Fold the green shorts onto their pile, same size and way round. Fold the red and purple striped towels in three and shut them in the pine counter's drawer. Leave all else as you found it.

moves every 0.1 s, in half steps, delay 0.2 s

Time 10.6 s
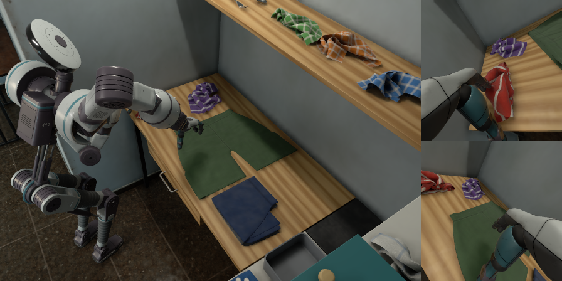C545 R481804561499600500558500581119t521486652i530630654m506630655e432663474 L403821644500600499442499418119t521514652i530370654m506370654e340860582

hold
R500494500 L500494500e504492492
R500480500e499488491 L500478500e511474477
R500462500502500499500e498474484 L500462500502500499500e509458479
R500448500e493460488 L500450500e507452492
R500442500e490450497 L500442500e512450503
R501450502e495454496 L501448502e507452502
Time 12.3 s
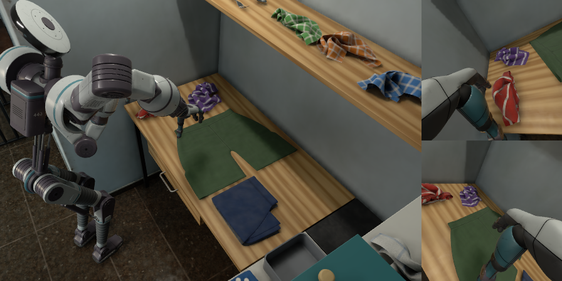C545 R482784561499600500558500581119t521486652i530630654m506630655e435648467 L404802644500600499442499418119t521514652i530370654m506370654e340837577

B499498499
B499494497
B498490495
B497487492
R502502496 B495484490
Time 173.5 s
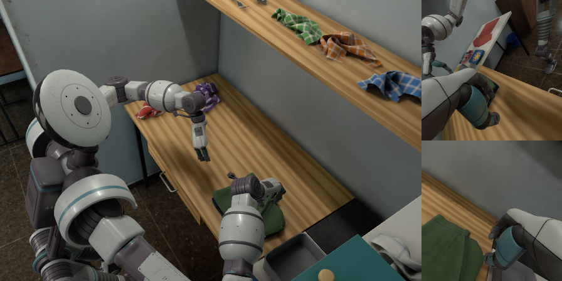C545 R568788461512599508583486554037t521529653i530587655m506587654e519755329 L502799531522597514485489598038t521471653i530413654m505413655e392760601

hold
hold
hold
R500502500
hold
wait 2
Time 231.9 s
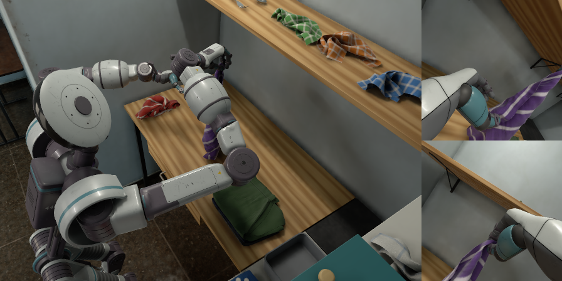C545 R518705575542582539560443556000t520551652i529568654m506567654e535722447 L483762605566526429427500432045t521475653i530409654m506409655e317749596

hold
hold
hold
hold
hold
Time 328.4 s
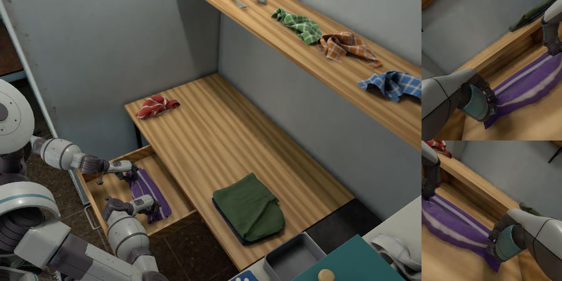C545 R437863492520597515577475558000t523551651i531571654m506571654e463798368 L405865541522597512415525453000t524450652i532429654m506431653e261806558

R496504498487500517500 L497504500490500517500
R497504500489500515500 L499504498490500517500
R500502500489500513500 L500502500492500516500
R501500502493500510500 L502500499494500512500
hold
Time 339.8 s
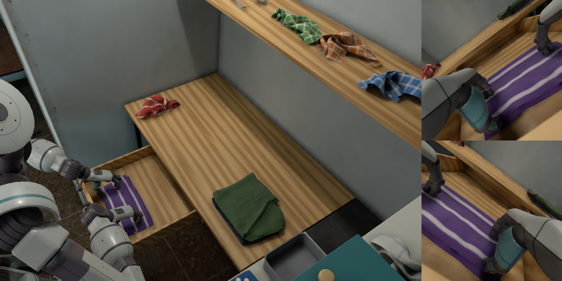C545 R412866475506600504580493560062t521517653i530599655m506599655e454808362 L378867523506600503413506451062t521483653i530401655m506401655e247798557

hold
R500500500 L500502500
R505484504502500496500 L507484502502500496500
R514462509507500492500 L514462509504500492500
R525440517510498490500t500501500e519480506 L521440519509500489500t500499500
R535432521511498487500t500502500e524474510 L526430528511498485500t500498500
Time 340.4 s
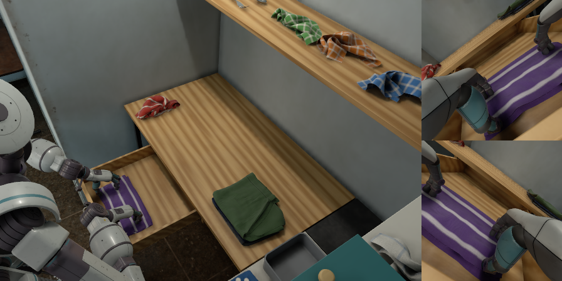C545 R412865475506600504580493560064t521515654i530599655m506599655e454808362 L378866524507600503413507451064t522486653i530401655m506401655e246797557

R543432525511500487500e524474510 L530430535510496483500t500497500
R547436527509500486500e523474508 L533432542511496482500
R551438530511498485500t500501499e523472508 L536436546511496482500
R554440530511498485500e522470504 L536438550511496482500
R554444530512500486500e520472503 L538442552511496482500
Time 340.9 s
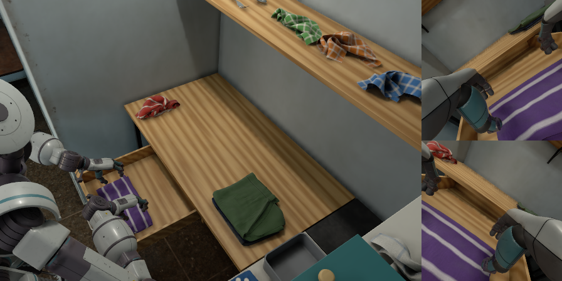C545 R421849481516598513578480559063t522516654i530599655m506599655e459802364 L385850531518598511416521451063t522484653i530401655m506401655e247793560

R552446531511500487500t500502500i500498500m500497500e520472503 L538444552511494482500t499498500i500502500m500503500
R550452528509498491500t500504500i500497500m500498500e520470497 L534448554508494487500t500496500i500503500m500502500
R542456524508496497500t499500500i500499500m500499500e518470494 L530456548506494491500t499500500i500501500m500501500
R522476514t500501500i500499500m500499500e510482493 L517476527t500499500i500501500m500501500
Rt500510499i500493499m500496499e502494496 L505494506t500490499i500507499m500504499
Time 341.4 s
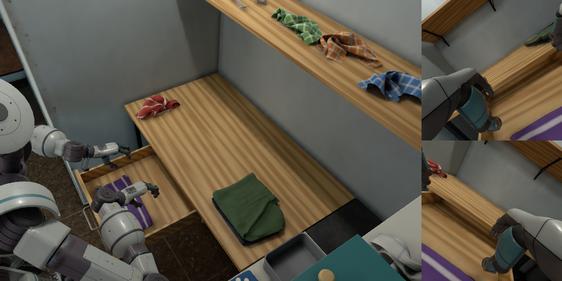C545 R437832490528593523573464557059t522518653i530598655m506597655e465794364 L397832547534592522423540450059t522482653i530402655m506403655e250791564

R499500498502500499500t500501500i500499500m500499500 Lt500499500i500501500m500501500
Lt500501500
hold
R505496504501500502500 L503496508500498500500
R524480512502498503500 L510476535500494500500
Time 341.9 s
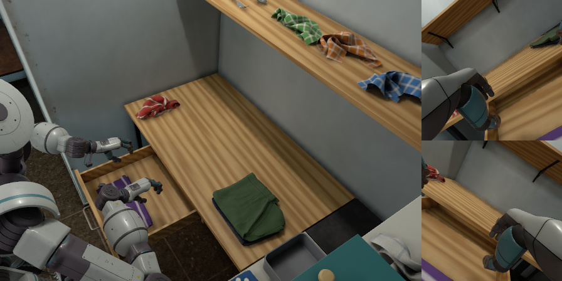C545 R440829492528593525573462558054t521521653i530595654m506596654e466791363 L399829550535590524425543449053t521479653i530405654m506405654e251791565

R540464521505496506500 L516458560500492500500e517472530
R545458524506494508500 L516452573500492500500
R545460524506494508500e519458486 L510454579500490500500
R545462524506494505500e518458487 L506456582500490500500
R544462523506494505500e515462487 L502458585500490500500
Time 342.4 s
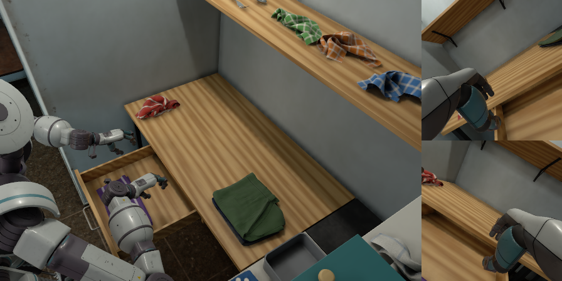C545 R446822496524593528573464558056t521520653i530596655m506596655e469786362 L402821561534590526428543446055t521480653i530404655m506404655e254786570

R544462523508494507500 L499462587500490500500
R545464524506494508500 L498466586500490500500
R545462524508494507500 L498468586502490499500
R545464524508494507500t500502500i500498500m500498500 L499474587500492500500e499462516
R546464526506494508500t500504500i500497500e511466495 L499480587498492501500e505466516
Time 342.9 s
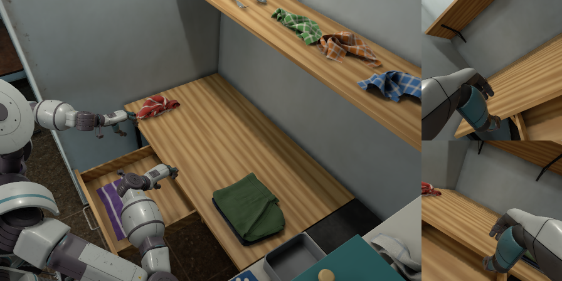C545 R457813502517592534572465560056t521520653i530596655m506596655e473776359 L403811582531591528432542440055t521480653i530404655m506404655e254773576

R548462529505494511500t500500501i500499500m500499500e513464498 L501480586495490504500e508474514
R551462530507492512500t500500501e510466497 L498484586495490506500
R550466528506492515500e509472499 L495488588495492506500
R550464528506492515500t500501500e510472503 L493486589495492506500
R547466527505494514500e510474507 L492488585494492505500
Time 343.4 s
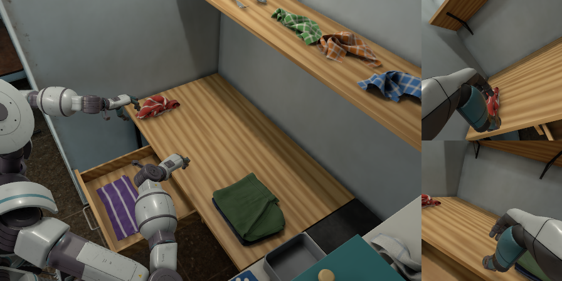C545 R470802510506592540571468563053t521521654i530594655m506595654e476768358 L403805608526592528437538432055t521480653i530404655m506404655e255765580

R539476523505496511500e508482507 L492494570494492505500
R529480519506496508500 L492496550
R516490508 L496498525500498503500
hold
R499500498
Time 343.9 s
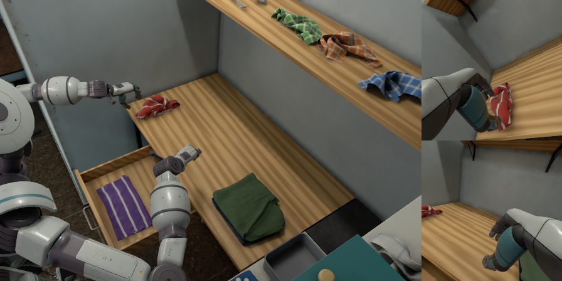C545 R481795517493589544571473566052t521522654i530595655m506595654e478762360 L401803628520595524440531427055t521480653i530404655m506404655e258763582

hold
L502502503t500502500i500498500m500497500
L512502516498500501500t500506500i500494500m500494500
L521502529497500502500t500506500m500494500
L532500544494502505500
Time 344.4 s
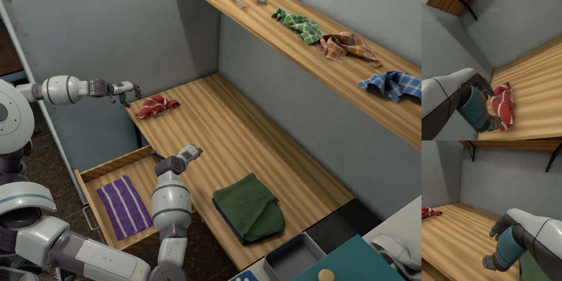C545 R482794517492589545570473566052t521522654i530595655m506595654e478761360 L401803629519595524440531427056t521480653i530403655m506403655e258763582

L538504552492504506500
L538506556494504505500
L536508553495502506500
L535508551495502506500
L536508550494504505500
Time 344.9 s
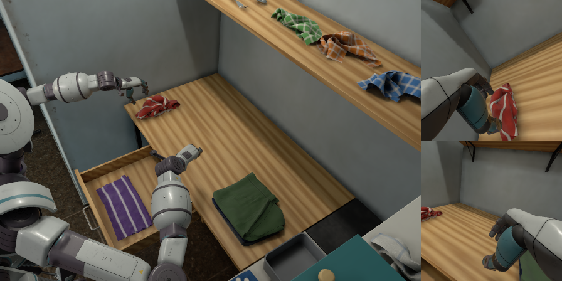C545 R482794517493589544570473566052t521522654i530595655m506595654e478762360 L409804640516597518437524426067t521486653i530398655m506398655e271772585

L536510550494504505500
L535514549495502506500
L535516549495502506500
L536520550494502505500
L539526553494502505500
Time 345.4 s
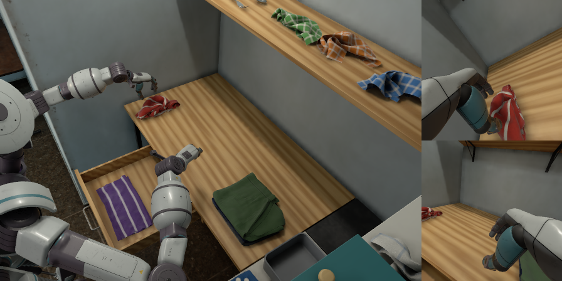C545 R482794517493589544570473566052t521522654i530595655m506595654e478762360 L419807653510599511433515427067t521486653i530398655m506398655e290777587

L539532553495502506500
L536538546495502506500
L529544536495502506500
L516546523496502505500
L507550512498502504500
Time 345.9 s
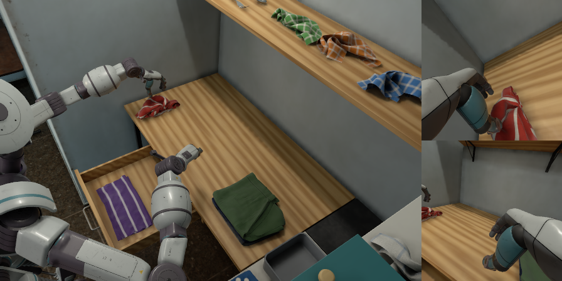C545 R482794517493589544570473566052t521522654i530595655m506595654e478761360 L429815666504600503431506428067t521486653i530398655m506398655e311779588

L502556506500500503500e511510495
L502558503
L501552502500500500500
L502540499
L500520500
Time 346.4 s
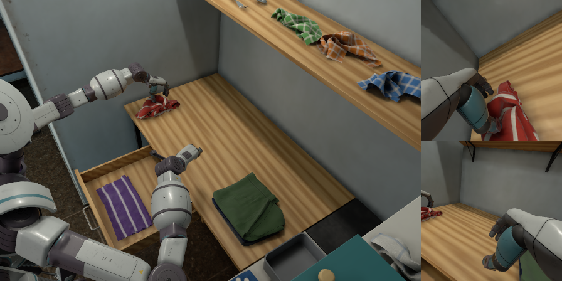C545 R482794517493589545570473566052t521522654i530595655m506595654e478761360 L431829670501600501430501429067t521486653i530398655m506398655e318781586

hold
hold
hold
hold
Lt500498500i500501500m500501500
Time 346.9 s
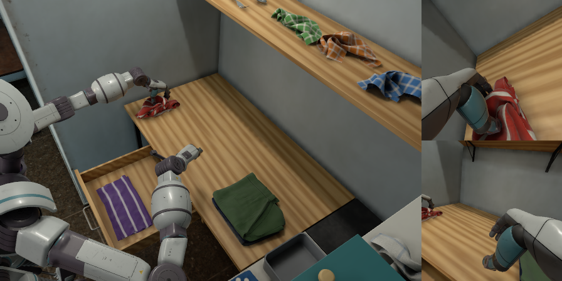C545 R482794517492589545570473566052t521522654i530595655m506595654e478761360 L432834669501600500429501429067t521486653i530398655m506398655e319783585

Lt500497500
Lt500492500i500504500m500502500
Lt500498500i500502500m500502500
Lt500496500i500504500m500505500
Li500504500m500505500
Lt500496500i500503500m500501500
Lt501485498i500510499m500504499
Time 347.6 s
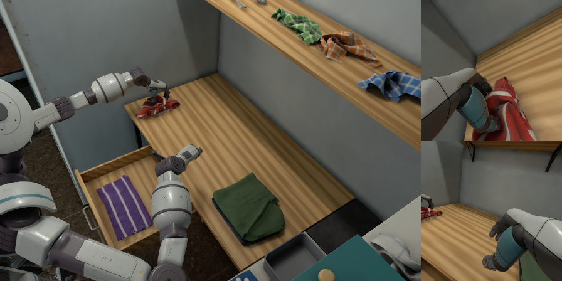C545 R482794517492589545570473566052t521522654i530595655m506595654e478762360 L431834669501600501429501429059t521481653i530401655m506401655e319783585

Lt499500500i500502500m500502500
Lt499500500i500503500m500505500
Lt500502500m500500501
Lt501488498i500508499m500503499
Lt502477495i500515497m500506498
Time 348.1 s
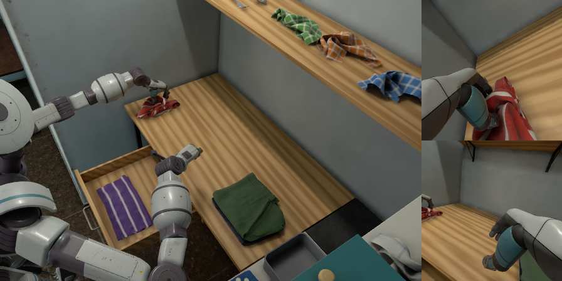C545 R482794517492589545570473566052t521522654i530595655m506595654e478762360 L431834669501600501429501429047t521475653i530408654m506406654e319783585

Lt502472492i500519495m500510497
Lt502478494i500515496m500509498
Lt501487497i500510498m500508499
Lt501492498i500507499m500506499
Lt501491497i499509498m500506499
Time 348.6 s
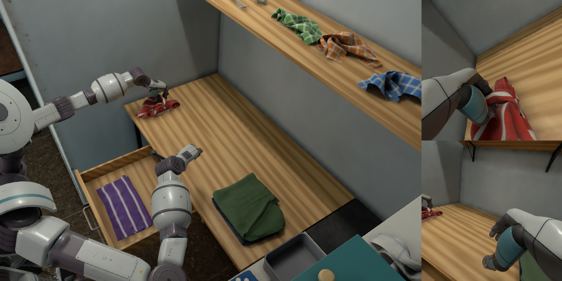C545 R482794517492589545570473566052t521522654i530595655m506595654e478762360 L431834669501600501429501429005t523448646i530427650m506416652e319783585

Lt501489496i499511497m500506499
Lt501488496i500512497m500505500
Lt501487495i500513496m500504500
Lt501486495i500514495m500504500
Lt501485495i499515495m500504500
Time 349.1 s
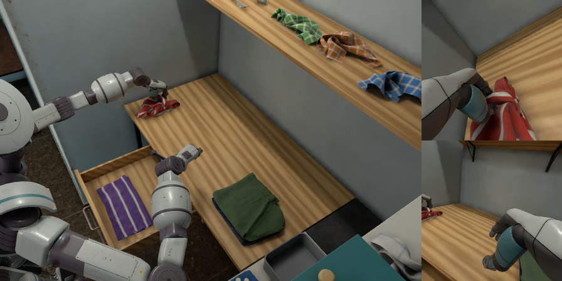C545 R482794517492589545570473566052t521522654i530595655m506595654e478762360 L431834669501600501429501429000t523447648i529427652m506425651e319783585

Li499516495
Lt501484494i499517494m500503499
Lt502483493i500518493m500504499
Li500519493
Lt502482492
Lm501503499
Lt502481492i500519493
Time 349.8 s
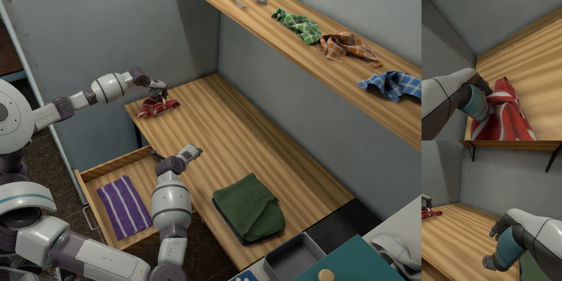C545 R482794517492589545570473566052t521522654i530595655m506595654e478762360 L431834669501600501429501429000t523446650i530427654m506431651e319783585

hold
Li499520493m500503499
L500488500t501480492
L500472497
L502450493t502479491i499521492m500504499
L506436491502502499500t502479491
L507428490
